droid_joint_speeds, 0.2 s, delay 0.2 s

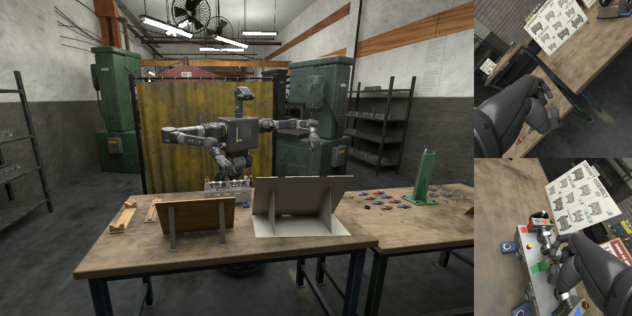R joints 76 91 -80 127 73 -50 22, 383 -339 142, 0 0 -100, 94 34 0, 6, tips 13 31 107, 25 61 108, 7 45 69, -10 42 61, -22 40 55. L joints 43 88 -34 113 103 -57 -19, 412 360 204, 5 -5 -100, -77 63 -7, 12, tips 17 -28 107, 18 -66 108, 6 -43 74, -10 -40 66, -22 -39 60. Torso joints 288. Base. Camera 1452 -964 590, -81 53 -26, 55 84 -1

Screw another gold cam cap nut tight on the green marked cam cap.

[0.00, 0.00, 0.00, 0.00, 0.00, 0.00, 0.00, 1.00, 0.025, 0.032, -0.010, -0.018, -0.032, -0.016, 0.000, 0.000, 0.000, 0.000, 0.000, 0.000, 0.000, 0.000, 0.000, 0.00, 0.00, 0.00, 0.00, 0.00, 0.00, 0.00, 0.87, 0.000, 0.000, 0.000, 0.000, 0.000, 0.000, 0.000, 0.000, 0.000, 0.000, 0.000, 0.000, 0.000, 0.000, 0.000, 0.000, 0.000, 0.000, 0.00]
